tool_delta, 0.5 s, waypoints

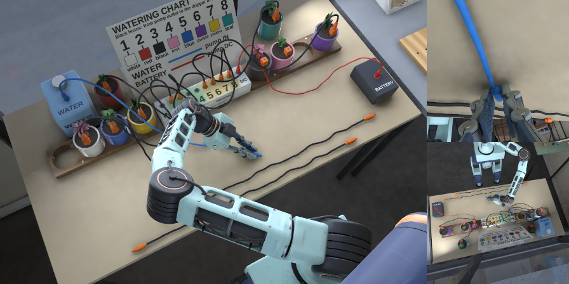R 112 1176 478, 69 71 -14, 20 0 98, 13. Base. Camera 1200, -1 92 40, 100 1 0

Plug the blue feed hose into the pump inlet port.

R432501390511550519487 B500500500
